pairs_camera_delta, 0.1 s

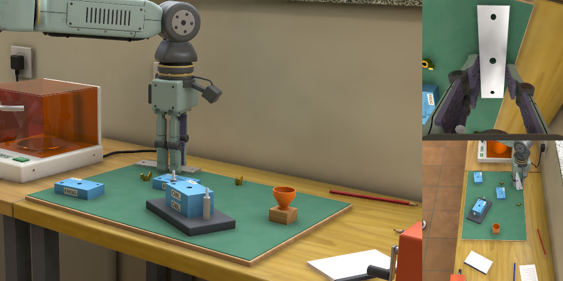R -65 34 1265, -2 97 23, 41 -20 89, 33. Camera 346, 3 -97 -22

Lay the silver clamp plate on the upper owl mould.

position x=+0 y=+0 z=+0 grip=-7
